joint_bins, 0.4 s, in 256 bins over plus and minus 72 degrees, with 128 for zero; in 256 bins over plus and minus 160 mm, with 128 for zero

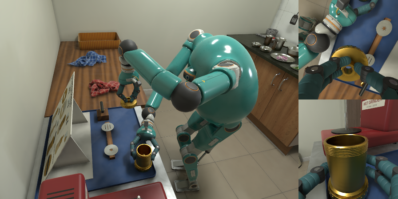R joints 73 -14 -55 49 101 -14 21, 416 426 57, 13 98 -16, 99 -13 1, 57, tips 0 -39 145, 12 35 146, -12 35 146. L joints 102 73 -61 104 -78 100 87, 482 232 215, -2 -1 -100, 86 51 -3, 10, tips 0 18 145, 12 -4 145, -12 -16 147. Torso joints 420. Camera 463 943 737, -8 -80 -59, -100 5 7

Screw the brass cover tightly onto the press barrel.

128 128 128 128 128 128 128 85 128 128 128 128 128 128 128 128 128 123 155 130 133 136 127 183 0 128 128 128 128 128 128 128 128 128 128
